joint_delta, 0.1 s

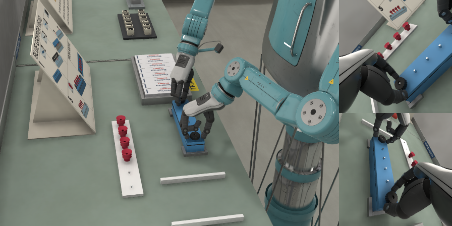R joints 41 48 -82 106 37 -36 18, 364 -133 56, 0 0 -100, 62 79 0, 17, tips 15 25 124, 17 69 125, 6 44 69. L joints 30 26 -76 107 -2 -76 73, 364 58 57, 0 0 -100, -99 10 0, 17, tips 15 -25 124, 15 -69 125, 7 -43 75. Torso joints 478. Base. Camera 645 1083 805, -17 -82 -54, -98 18 3

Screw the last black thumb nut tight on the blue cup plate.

R499500500499499500500491t484507500i514494500m500500499 L500500500500500500500501t501500500i501500500m500500500
